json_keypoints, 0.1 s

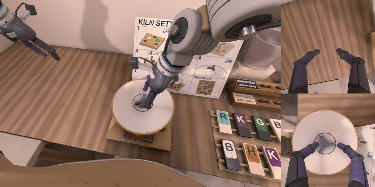R 312 43 145, -1 34 -94, 100 1 0, 51, tips 0 -34 146, 0 34 146. L 402 428 187, 25 -4 -97, -18 -98 0, 45, tips 0 31 146, 0 -31 147. Base. Camera 97 16 478, 55 10 -83, 18 -98 0
{"right": {"points": [312.4, 1.5, 257.2, 276.2, 42.7, 144.7, 347.4, 43.0, 144.4], "thumb": [0.0, -34.2, 145.8], "index": [0.0, 33.6, 146.4]}, "left": {"points": [371.7, 433.8, 303.0, 396.1, 396.4, 187.0, 407.6, 460.5, 187.0], "thumb": [0.0, 30.9, 146.3], "index": [0.0, -30.7, 146.7]}, "base": [0.0, 0.0, 0.000]}

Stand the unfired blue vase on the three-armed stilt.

{"right": {"points": [313.3, -4.4, 275.3, 277.4, 36.4, 162.4, 349.5, 35.5, 162.2], "thumb": [0.0, -35.1, 145.8], "index": [0.0, 34.3, 146.4]}, "left": {"points": [371.6, 433.9, 303.1, 396.0, 396.7, 187.0, 407.4, 460.5, 187.1], "thumb": [0.0, 31.2, 146.5], "index": [0.0, -30.7, 146.8]}, "base": [-0.1, 0.1, 0.000]}
